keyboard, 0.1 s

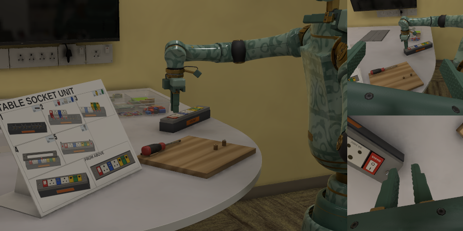R 5 449 1991, -1 100 1, 28 1 -96, 20. L 384 100 1409, -53 7 85, 82 30 49, 110. Base. Camera 545, 0 23 97, 100 0 0

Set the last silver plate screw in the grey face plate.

R> d8 s10 q4
